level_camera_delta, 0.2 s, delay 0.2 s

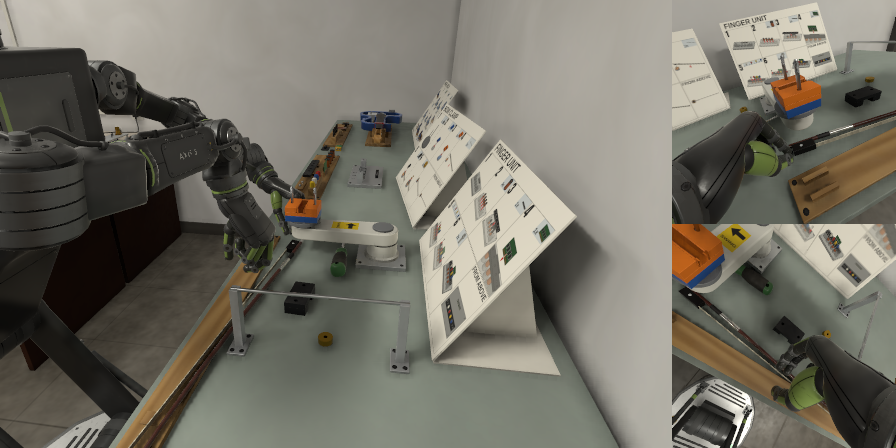R -171 375 654, -41 91 10, 90 42 -11, 24, tips 15 27 124, 24 66 125, 6 66 125, -10 40 66, -21 39 60. L -110 436 908, 8 87 -48, -96 20 21, 0, tips 15 -41 125, 16 -53 126, 7 -44 74, -10 -40 66, -21 -39 60. Base. Camera 470, 1 42 91, 100 -1 0

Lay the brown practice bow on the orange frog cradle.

R499500500500500500499t500500499i500500500m500500500r500500500l500500500 L505500499495501507500t500504499i500496499m500500499r499500498l500500498 B500500500
